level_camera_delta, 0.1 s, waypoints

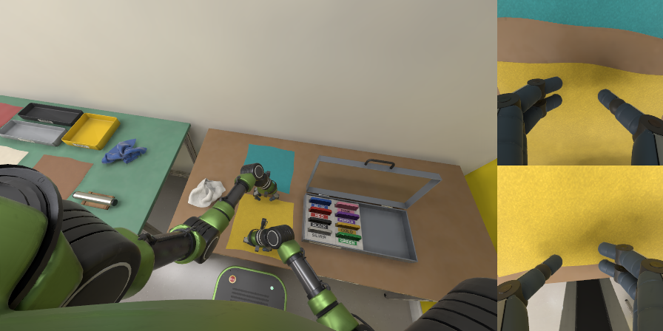R 41 942 176, 1 100 0, 98 -1 -22, 42, tips 0 -30 146, 12 29 146, -12 29 147. L 82 938 397, 0 100 0, 98 0 -21, 42, tips 0 30 146, 12 -29 146, -12 -29 146. Base. Camera 1825, 0 85 53, 100 0 0

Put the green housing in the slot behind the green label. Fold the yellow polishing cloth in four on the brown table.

R498517500500500500499t500500500i500499500m500499500 L506523498500500500500t500500500i500500500m500500500 B500500500
